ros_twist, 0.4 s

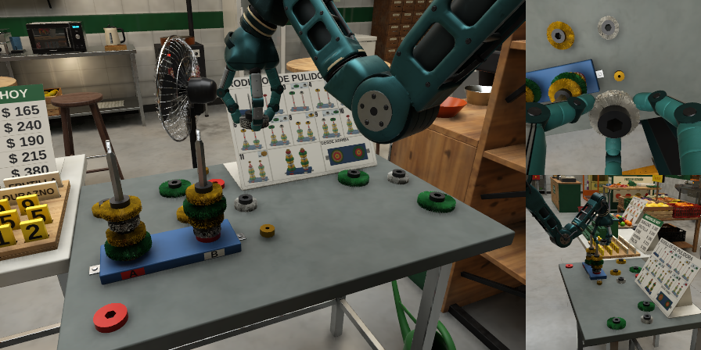R 539 5 252, 0 -1 -100, -89 -46 0, 49, tips 0 -32 152, 29 17 152, -29 17 152. Base. Camera 20 446 452, 68 -60 -42, -67 -74 -2

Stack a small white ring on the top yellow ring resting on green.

twist: {linear: {x: 0.056, y: 0.198, z: 0.052}, angular: {x: 0.00, y: 0.00, z: 0.56}}
gripper: {position: 0.034}
thumb: {thumb_x: 0.000, thumb_y: 0.000, thumb_z: 0.000}
index: {index_x: 0.000, index_y: 0.000, index_z: 0.000}
middle: {middle_x: 0.000, middle_y: 0.000, middle_z: 0.000}
cmd_vel: {linear: {x: 0.000, y: 0.000}, angular: {z: 0.000}}
